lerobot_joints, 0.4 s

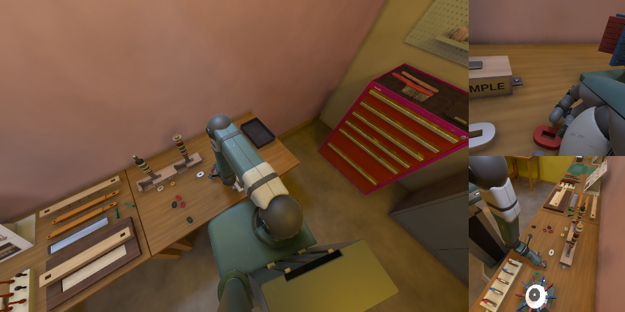R joints -11 81 112 -61 48, 510 124 20, 23 50 -84, 91 -42 0, 25, tips 16 19 106, 16 75 108, 6 43 74. Torso joints 780. Base. Camera 6 150 978, 50 -18 -84, -33 -94 0
{"j1.pos": -11.1, "j2.pos": 80.8, "j3.pos": 111.9, "j4.pos": -60.7, "j5.pos": 47.6, "grip.pos": 26, "thumb_x.pos": 15.9, "thumb_y.pos": 18.8, "thumb_z.pos": 106.5, "index_x.pos": 16.2, "index_y.pos": 75.1, "index_z.pos": 108.0, "middle_x.pos": 6.4, "middle_y.pos": 43.3, "middle_z.pos": 73.8, "t1.pos": 780.0, "forward.pos": 0.0, "left.pos": 0.0, "turn_left.pos": 0.0}

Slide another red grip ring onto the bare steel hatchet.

{"j1.pos": -10.7, "j2.pos": 80.7, "j3.pos": 112.0, "j4.pos": -60.7, "j5.pos": 47.3, "grip.pos": 26, "thumb_x.pos": 15.9, "thumb_y.pos": 18.7, "thumb_z.pos": 106.6, "index_x.pos": 16.2, "index_y.pos": 75.2, "index_z.pos": 108.0, "middle_x.pos": 6.4, "middle_y.pos": 43.3, "middle_z.pos": 74.0, "t1.pos": 780.0, "forward.pos": 0.1, "left.pos": 0.0, "turn_left.pos": 0.0}
